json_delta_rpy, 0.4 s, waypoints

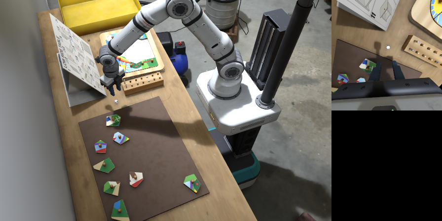R 565 -137 981, 0 0 -100, -86 -52 0, 30. Base. Camera 652 827 2078, -20 -56 -80, -94 34 -1

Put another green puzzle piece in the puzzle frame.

{"arm": {"position": {"x": 43.2, "y": 76.9, "z": -20.8}, "rotation": {"roll": 0.2, "pitch": 0.3, "yaw": 1.3}}, "base": {"forward": -0.1, "left": 0.1, "turn_left": 0.0}}
